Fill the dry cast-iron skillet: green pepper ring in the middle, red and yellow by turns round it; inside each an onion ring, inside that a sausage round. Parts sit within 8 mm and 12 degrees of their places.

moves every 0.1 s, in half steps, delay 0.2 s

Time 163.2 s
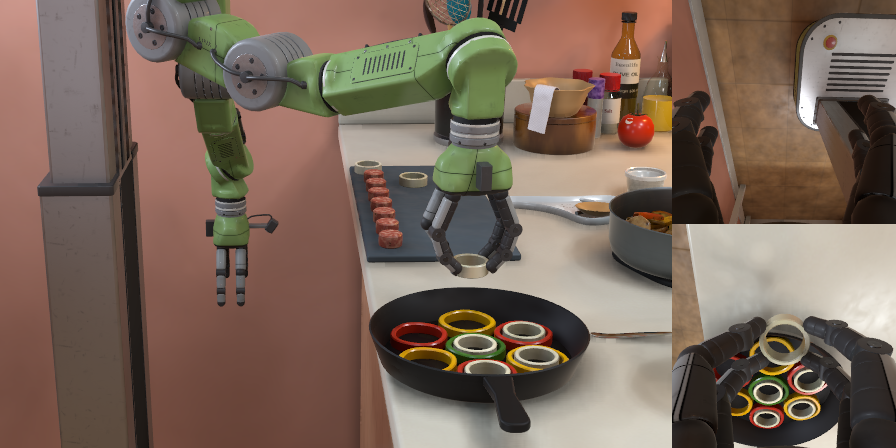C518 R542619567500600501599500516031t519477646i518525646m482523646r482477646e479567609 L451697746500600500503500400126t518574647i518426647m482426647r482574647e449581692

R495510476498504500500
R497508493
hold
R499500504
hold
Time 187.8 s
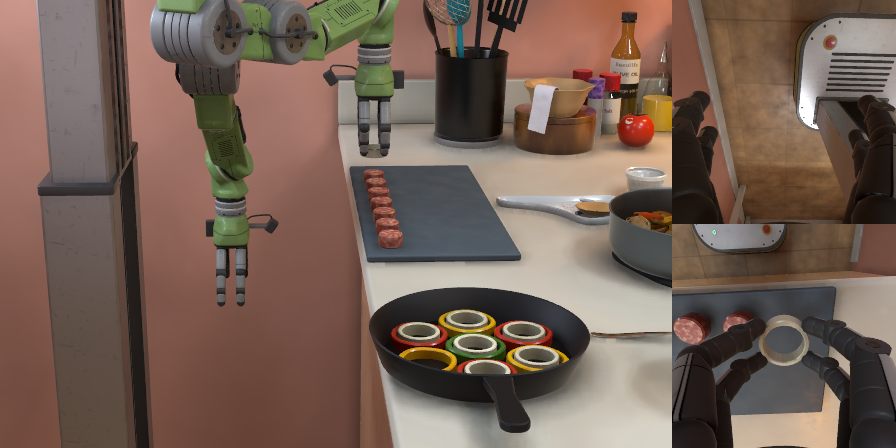C518 R518621727500600500499500600031t518477646i518524646m482524647r482476646e476561662 L451697747500600500503500400126t518574647i518426647m482426647r482574647e449579693

R549498394498494500500
R547500394498492500500
R543500393498492500500
R539500392498492500500
R537500391498494500500
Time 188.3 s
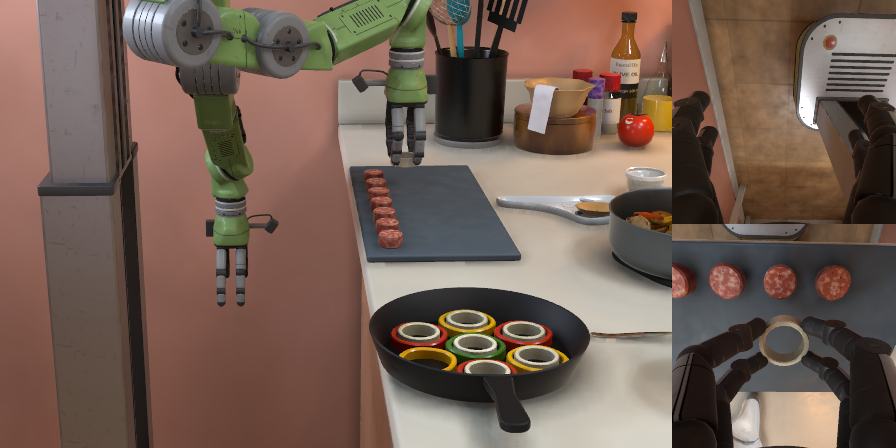C518 R531619698500600501491499600030t518477646i518523646m482524646r482476646e475563648 L451697747500600500503500400126t518574647i518426647m482426647r482574647e449579693

R535500391498494500500
R531498390498492500500
R527500389498492500500
R525500389498494500500
R521500388498494500500
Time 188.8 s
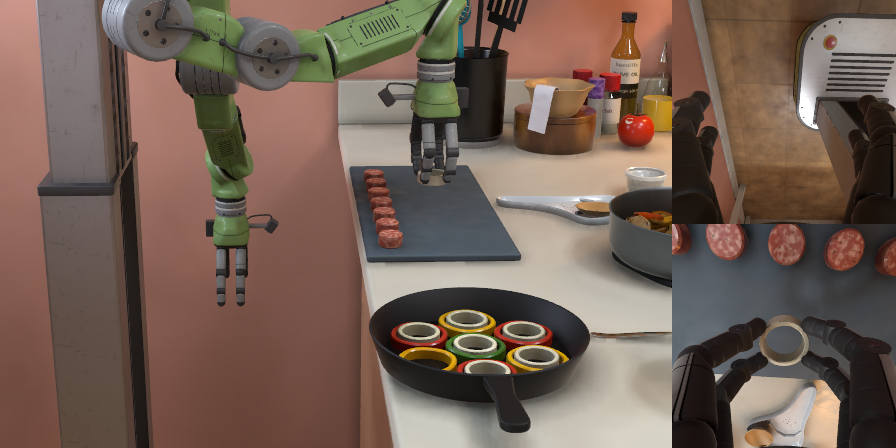C518 R541619670500600501485499599030t518477646i518523646m482524646r482476646e473565637 L451697747500600500503500400126t518574647i518426647m482426647r482574647e449579693

R517498389498492500500
R515498387498492500500
R512500386498492500500
R508500385498494500500
R505500386498494500500
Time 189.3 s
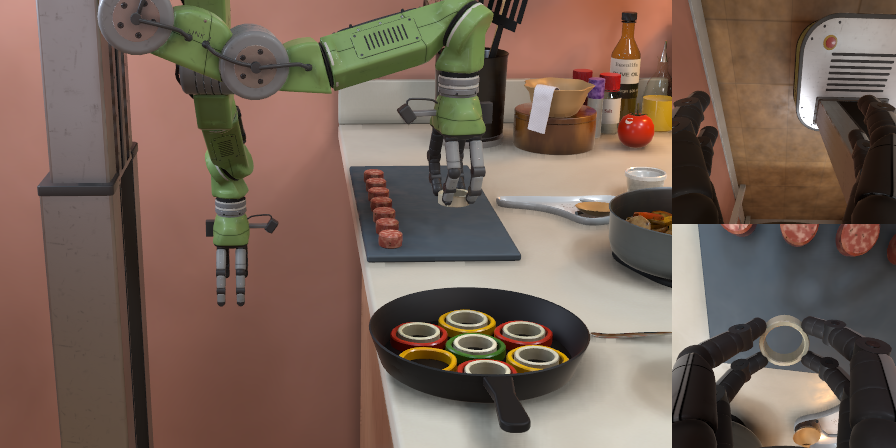C518 R546619641500600501478499598030t518477646i518523646m482524646r482476646e471567630 L451697747500600500503500400126t518574647i518426647m482426647r482574647e449579693

R501500387498494500500
R499500387498492500500
R495498386498492500500
R491498385498492500500
R487500386498494500500
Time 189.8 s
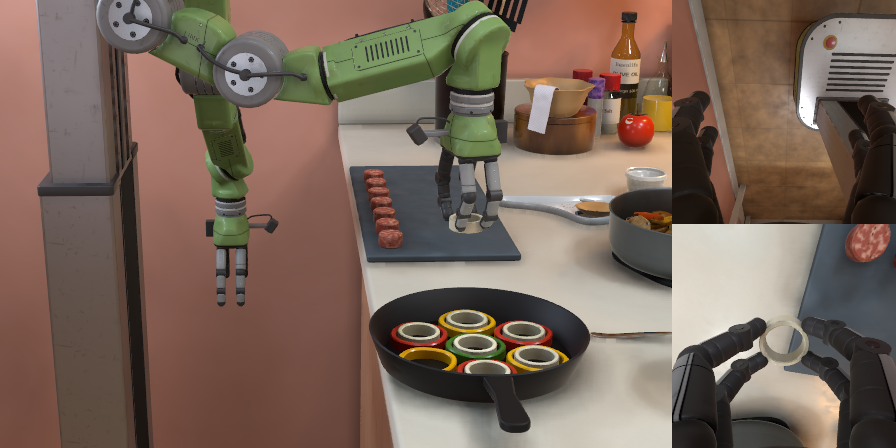C518 R547619611500600501472499596030t518477646i518523646m482524646r482476646e472568624 L451697747500600500503500400126t518574647i518426647m482426647r482574647e449579693

R484500388498494500500
R482498389498492500500
R480498389498492500500
R476498388498494500500
R474498389496494499500
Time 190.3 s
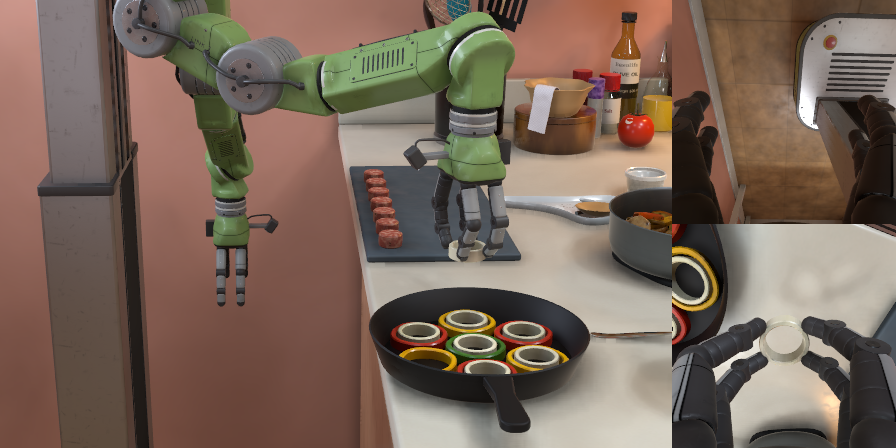C518 R543619585500600501467499594030t518477646i518523646m482524646r482476646e475569616 L451697746500600500503500400126t518574647i518426647m482426647r482574647e449579693

R469498391496492499500
R467498392498492500500
R465496394498494500500
R463496393498494500500
R461498399498492500500
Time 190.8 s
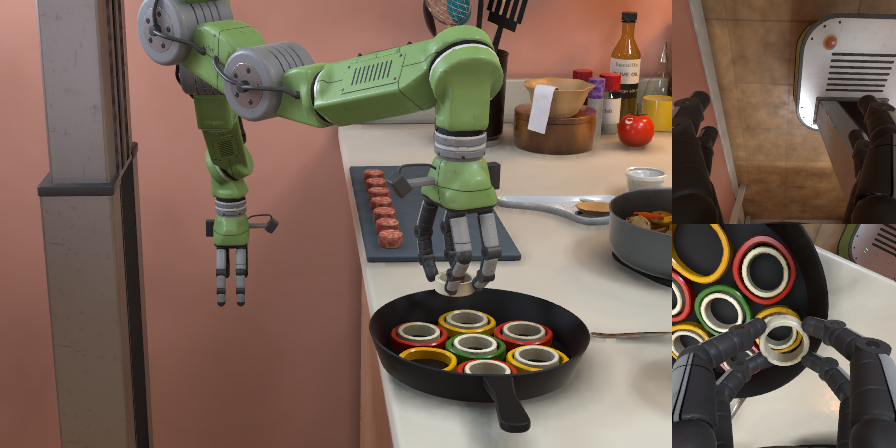C518 R535619553500600501460499592030t518477646i518523646m482524646r482476646e479569605 L451697746500600500503500400126t518574647i518426647m482426647r482574647e449579693

R462502405498492500500
R468506425498494500500
R477508450496496499500
R487510475
R495508493
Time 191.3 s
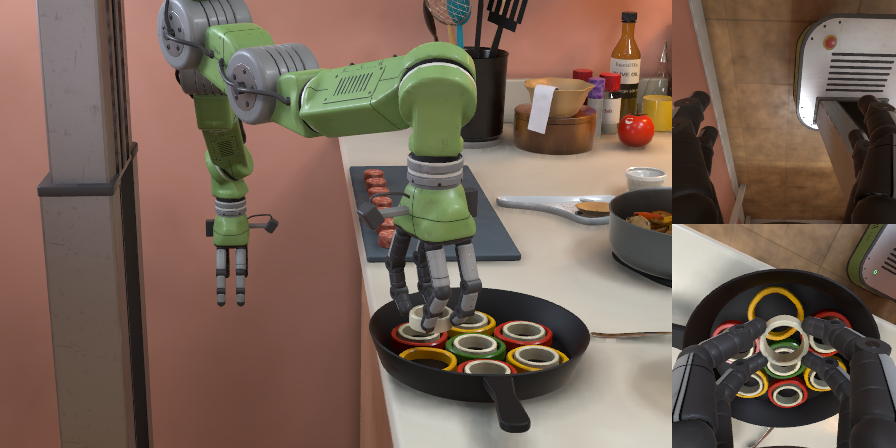C518 R526620529500600501454499589030t518477646i518523646m482524646r482476646e480567591 L451697746500600500503500400126t518574647i518426647m482426647r482574647e449579693

R500504502
R499502504
hold
R500500502500500500500
hold
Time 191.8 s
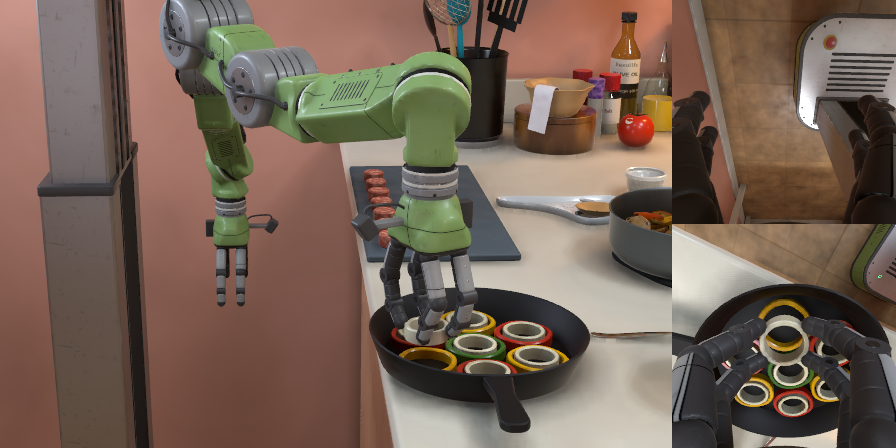C518 R525622527500600500454500589030t518477646i518523646m482524646r482476646e480568589 L451697746500600500503500400126t518574647i518426647m482426647r482574647e449579693

hold
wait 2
R497496503
R497496505
hold
hold
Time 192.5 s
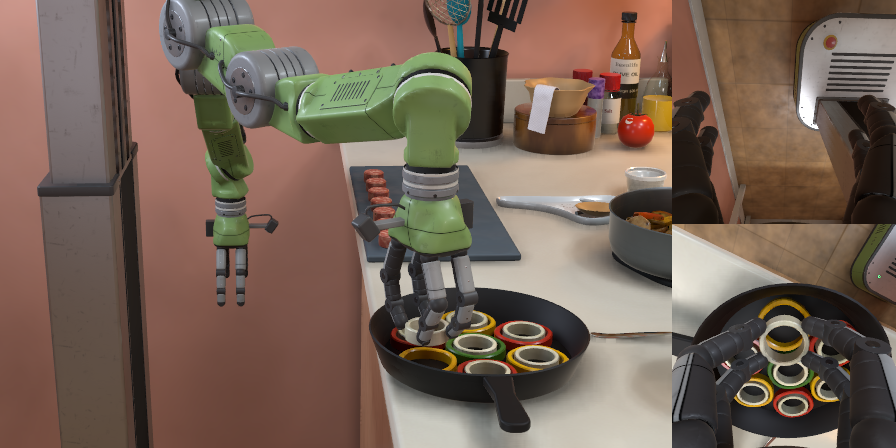C518 R525622527500600500454500589030t518477646i518523646m482524646r482476646e480568589 L451697746500600500503500400126t518574647i518426647m482426647r482574647e449579693

R500498502
R500510502
R500522500
R500526500
R500524500
R499520504
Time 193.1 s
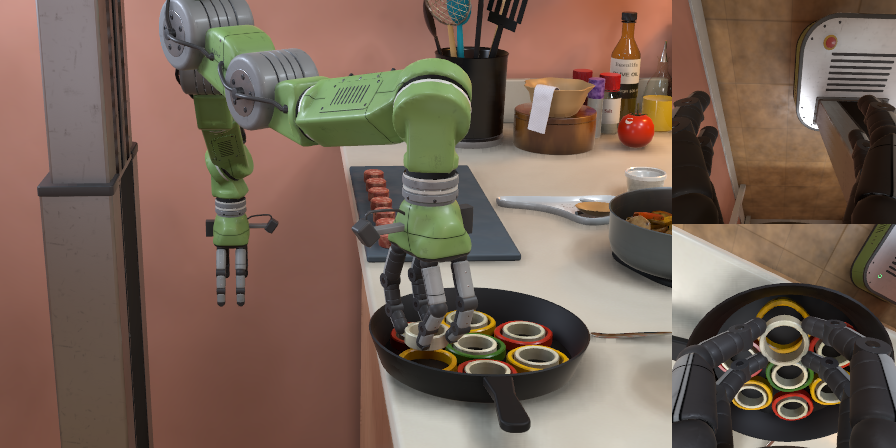C518 R525625528500600500454500589030t518477646i518523646m482524646r482476646e480569590 L451697746500600500503500400126t518574647i518426647m482426647r482574647e449579693

R500512502
R498506502
R498502502t500503499i500495499m500494498r500506498
Rt500501500i500498500m500498500r500502500
Rt500499500i500501500m500501500r500499500
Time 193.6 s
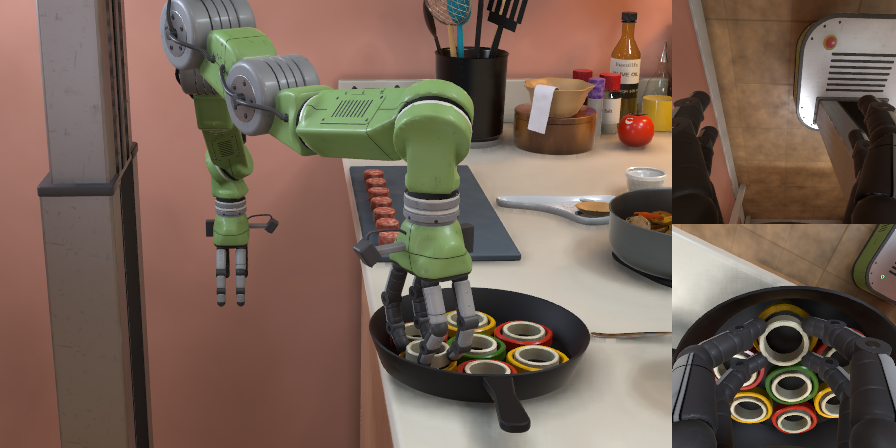C518 R526630527500600500454500589030t518477646i518523646m482524646r482476646e480571590 L451697746500600500503500400126t518574647i518426647m482426647r482574647e449579693

Rt500499500i500501500m500501500r500499500
Rt500498500i500502500m500502500r500498500
Rt500498500i500502500m500502500r500498500
Rt500494500i500505500m500505500r500495500
hold
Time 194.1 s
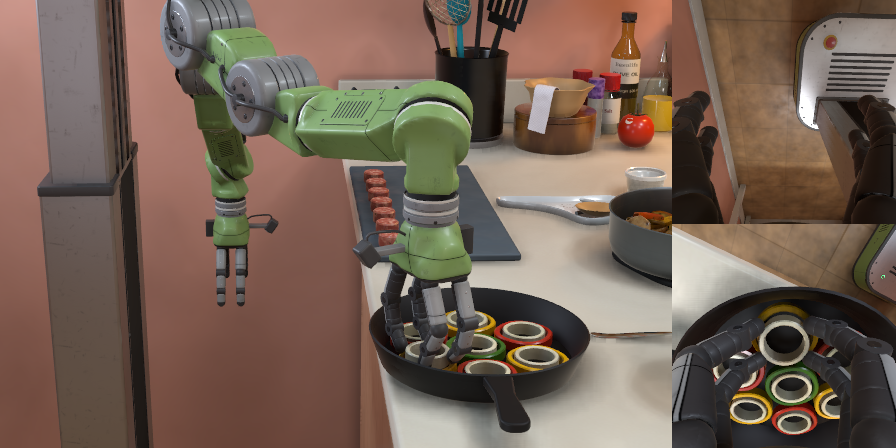C518 R526630527500600500454500589034t518476646i518525646m482526647r482474647e480571590 L451697746500600500503500400126t518574647i518426647m482426647r482574647e449579693

Rm500503500
hold
hold
hold
R500478502
R503458507t500503500i500498500m500497500r500503500
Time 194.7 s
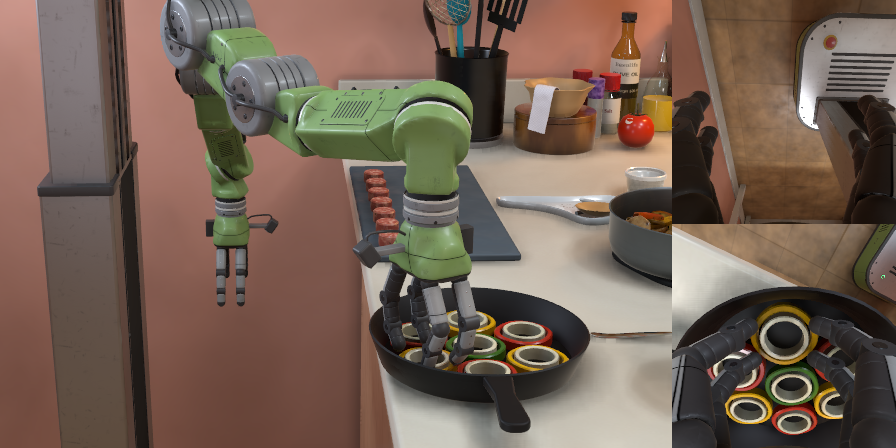C518 R526630527500600500454500589044t518470647i518530646m482530647r482470647e480571590 L451697746500600500503500400126t518574647i518426647m482426647r482574647e449579693

R518448529500502500500t500505500i500495500m500495500r500505500
R535452555m500495500
R550466577500504500500t500505500i500495500m500495500r500505500
R558482589500506500500t500505500i500496500m500495500r500505500
R560494596502508500500t500502500i500498500m500497500r500503500
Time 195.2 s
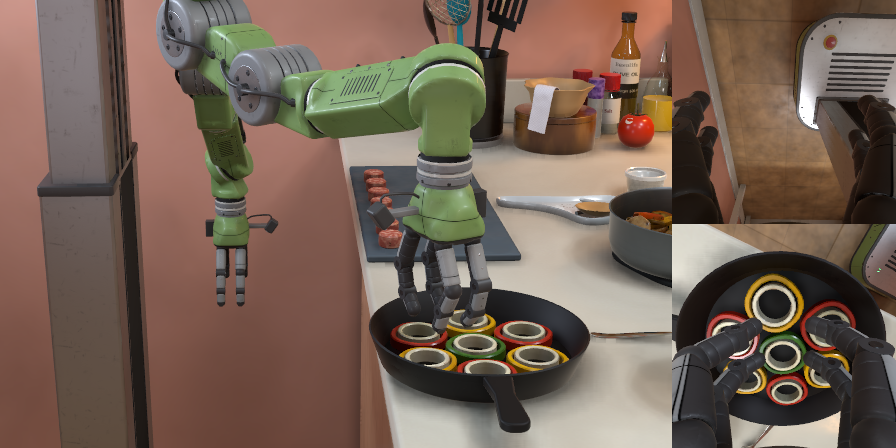C518 R531620534500600500455500589036t518474646i518526646m482526647r482474647e481568592 L451697746500600500503500400126t518574647i518426647m482426647r482574647e449579693

R560496598502508500500t500505499i500492498m500492498r500508498
R556500599502508500500t500501500i500499500m500499500r500501500
R554498598502506500500t500504499i500495499m500495499r500505499
R551498600502506498500t500499501i500502501m500502501r500498501
R548498603500508498500i500501501
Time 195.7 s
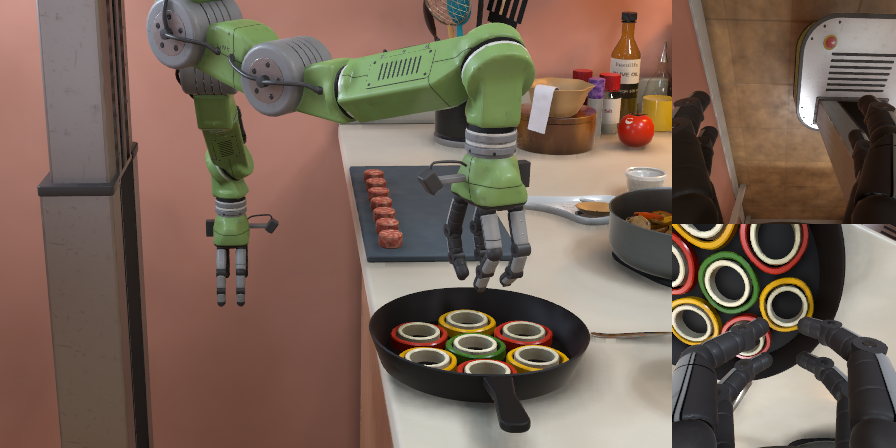C518 R547619559499600500461500592025t518479646i518520646m482520646r482480646e485567603 L451697746500600500503500400126t518574647i518426647m482426647r482574647e449579693

R544498604500508500500
R539498607500506500500t500499500
R531498608502506498500
R522500612502508498500
R510498611502508500500
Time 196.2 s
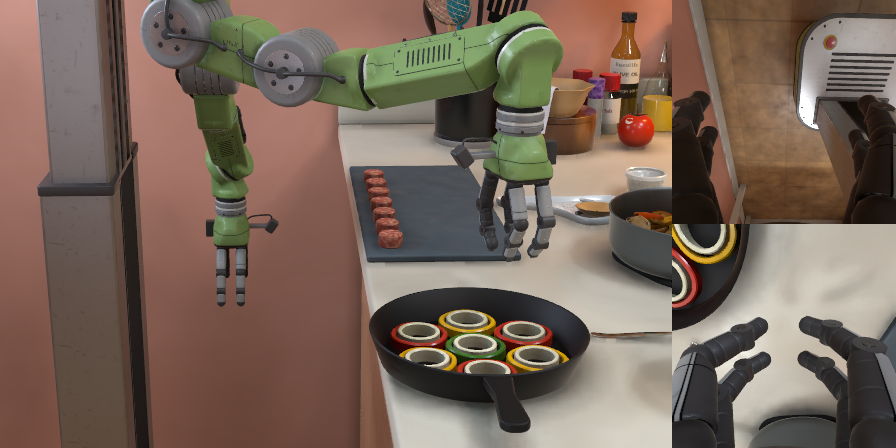C518 R559619586500600499467501594027t518479647i518521647m482521647r482479647e488566612 L451697746500600500503500400126t518574647i518426647m482426647r482574647e449579693

R495498612502508500500
R472498606502506500500
R451498600500506498500
R428498582500508500500
R409500566502508500500
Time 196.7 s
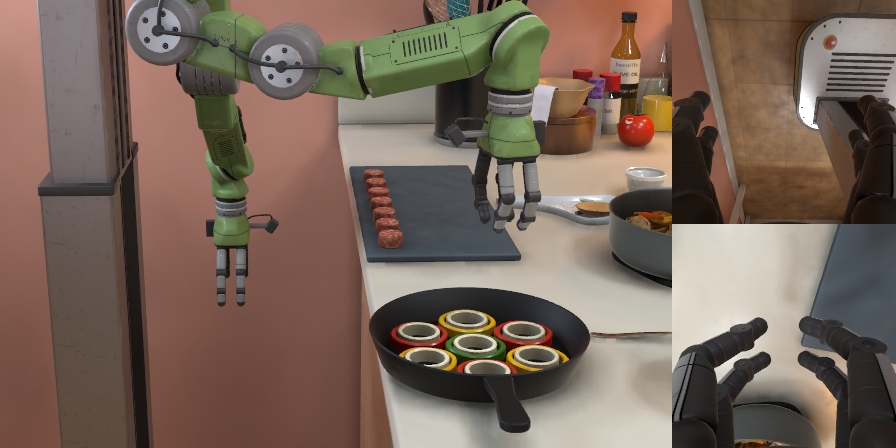C518 R558619614500600500473500596027t518478647i518521647m482521647r482479647e484565622 L451697746500600500503500400126t518574647i518426647m482426647r482574647e449579693

R397500548502506500500
R392500533502506500500
R393504519502508502500
R401512510502508502500
R427522504502506502500
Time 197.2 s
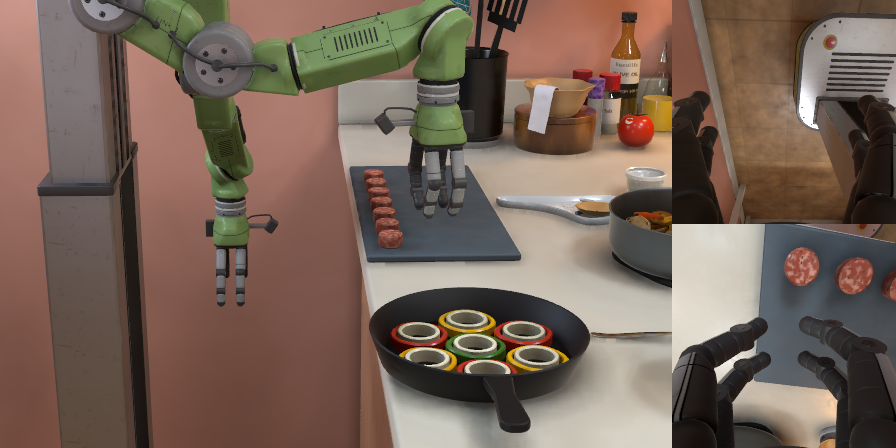C518 R534619628501600499480501598027t518478647i518521647m482521647r482479647e460566627 L451697747500600500503500400126t518574647i518426647m482426647r482574647e449579693

R454528502
R480524499
R494516501
hold
R500504500
